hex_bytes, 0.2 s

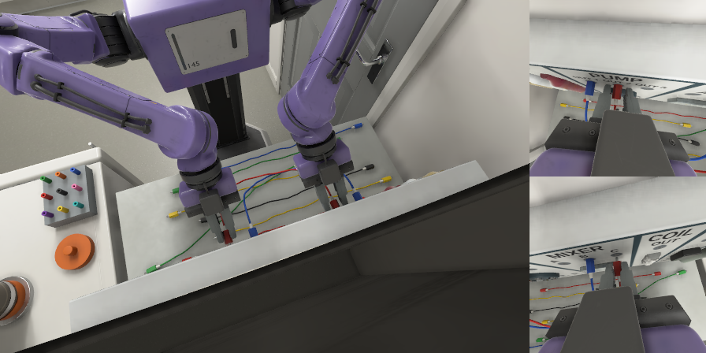R -76 521 88, 21 77 -60, -94 0 -33, 14. L 143 520 149, 35 76 -55, -93 20 -32, 25. Base. Camera 776, 0 93 37, 100 0 0

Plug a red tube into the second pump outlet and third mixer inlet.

85F80D86780F7FF7ECE8E7F97FD7EE800800800BAF7FC800801
